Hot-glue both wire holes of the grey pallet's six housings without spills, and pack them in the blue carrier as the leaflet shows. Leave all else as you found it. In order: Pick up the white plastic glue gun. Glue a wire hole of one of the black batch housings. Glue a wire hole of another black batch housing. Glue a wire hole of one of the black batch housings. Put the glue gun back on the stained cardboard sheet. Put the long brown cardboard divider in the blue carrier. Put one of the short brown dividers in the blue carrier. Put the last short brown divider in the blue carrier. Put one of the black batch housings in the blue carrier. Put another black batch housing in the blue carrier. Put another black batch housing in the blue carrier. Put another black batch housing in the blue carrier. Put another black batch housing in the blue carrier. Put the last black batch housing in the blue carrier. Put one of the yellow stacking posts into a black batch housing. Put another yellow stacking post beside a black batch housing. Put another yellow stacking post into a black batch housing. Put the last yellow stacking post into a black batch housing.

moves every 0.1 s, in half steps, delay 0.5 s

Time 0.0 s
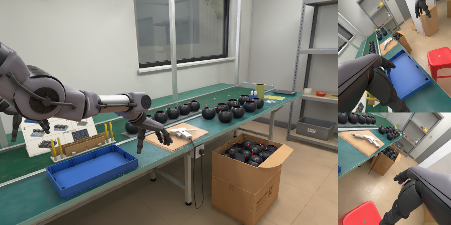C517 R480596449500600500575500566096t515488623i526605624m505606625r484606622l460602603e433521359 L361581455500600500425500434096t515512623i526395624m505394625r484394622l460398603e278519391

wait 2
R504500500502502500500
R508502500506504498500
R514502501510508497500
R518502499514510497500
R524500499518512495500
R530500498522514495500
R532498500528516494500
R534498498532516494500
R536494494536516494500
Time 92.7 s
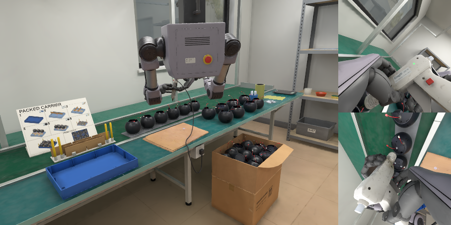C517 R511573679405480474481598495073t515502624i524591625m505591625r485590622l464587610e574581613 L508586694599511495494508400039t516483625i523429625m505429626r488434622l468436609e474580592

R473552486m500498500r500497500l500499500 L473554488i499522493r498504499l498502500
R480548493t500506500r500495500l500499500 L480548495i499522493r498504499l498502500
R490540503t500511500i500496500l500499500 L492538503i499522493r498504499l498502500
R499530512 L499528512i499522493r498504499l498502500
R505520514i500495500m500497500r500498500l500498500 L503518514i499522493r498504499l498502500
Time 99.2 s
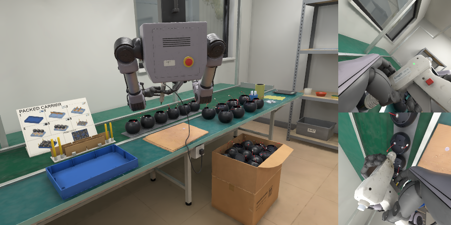C517 R489573655406480473481598494073t515503625i525591625m505591626r485591622l463590609e548582588 L485586670599511495494508400038t515482625i523429626m505429626r487433622l468435608e448582566

Li499523493r498504499l497501500 B494511499
Li499523493r498504499l497501500
Li499522493r498504499l497502500
Li499522493r498504499l497502500
Li499522493r498504499l497502500
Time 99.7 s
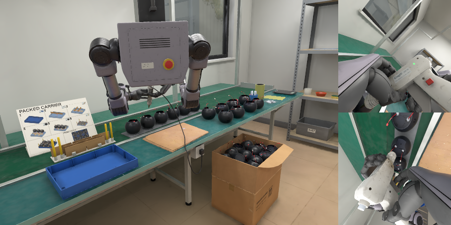C517 R465573634406480473481598494073t515503625i525591625m505591626r485591622l463590609e528582569 L462586649599511495494508400038t515482625i523429626m505429626r487434622l468435608e428582547

Li499522493r498504499l497502500
Li499522493r498504499l497502500
Li499522493m500513496r498504499l497502500
Li499522493r498504499l497502500
Li499522493r498504499l497502500
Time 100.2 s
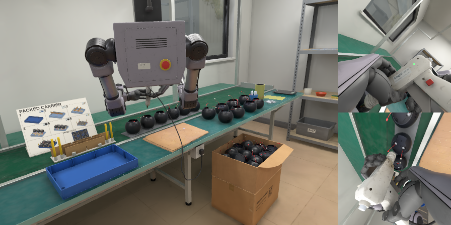C517 R464573632406480474481598494073t515503625i524591625m505591626r485591622l463590609e526582567 L460586647599511494494508401038t515482625i523429625m505429626r487433622l468435608e425582545

Ri500499500r500501499 Li499522493r498504499l497502500
R504514494t500503500i500496500m500496500r500498499l501497501 L504514496i499522493r498504499l497502500
R513538487502502500500t500504500i499494500m500495500r500496500l501496501 L513536489i499522493r498504499l497502500
R519552481t500504500i499494500m500495500r500495500l501495500 L519550481i499523493r498504499l497502500
R519556481t500501500i500501500m500495500r500495500l501496500 L521554479i499523493r498504499l497502500
